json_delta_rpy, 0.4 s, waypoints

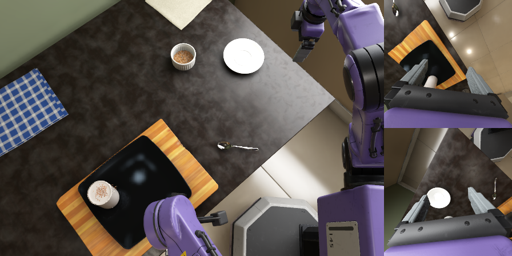R 186 -595 238, 0 0 -100, 0 100 0, 94. L 485 -66 262, 0 0 -100, 0 100 0, 94. Camera 449 -56 998, 3 -32 -95, -100 -8 0

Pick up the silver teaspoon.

{"right": {"position": {"x": 75.9, "y": 127.7, "z": -24.3}, "rotation": {"roll": 0.2, "pitch": 9.0, "yaw": -0.6}}, "left": {"position": {"x": -0.3, "y": 0.2, "z": 0.2}}}
